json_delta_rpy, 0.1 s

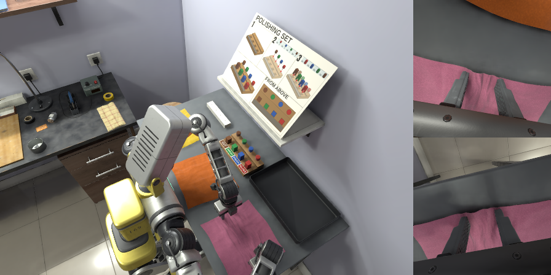R 301 -388 794, 0 5 -100, -100 -1 0, 40. L 298 -153 794, 0 -5 -100, 100 1 0, 42. Base. Camera 11 -500 1881, 30 55 -78, 88 -48 -1

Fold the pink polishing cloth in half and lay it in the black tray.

{"right": {"grip": 0.36}, "left": {"grip": 0.35}}
